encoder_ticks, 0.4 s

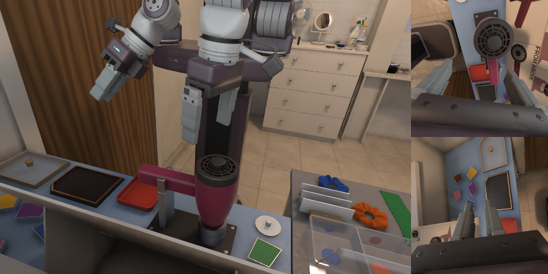R joints -29 30 14 108 -65 44 -4, 471 -118 260, 38 -50 -78, -92 -10 -39, 22. L joints -3 29 23 82 6 46 -108, 501 149 251, -1 -8 -100, 96 -29 1, 94. Torso joints 785. Base. Camera 875 274 443, -83 -29 -48, -35 93 5
1714,2387,2209,3278,1304,2543,1997,22,2015,2378,2309,2983,2121,2575,816,94,785,0,0,2048

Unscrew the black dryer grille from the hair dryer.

1704,2402,2282,3277,893,2481,1889,22,2006,2443,2309,2926,2047,2564,443,94,785,0,0,2048
